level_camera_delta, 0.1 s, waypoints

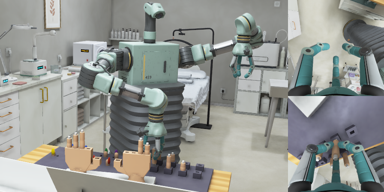R 63 572 1452, 0 100 0, -24 0 97, 13, tips 0 -15 146, 12 7 146, -12 7 146. L 464 265 1738, 0 100 0, -89 0 -46, 39, tips 0 27 147, 24 -14 147, -24 -14 147. Base. Camera 653, 1 22 98, 100 -4 0

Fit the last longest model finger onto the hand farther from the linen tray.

R496427494500500500487t500515492i480489487m521488486 L499500500500500500501t500500500i500500500m500500500 B500500500
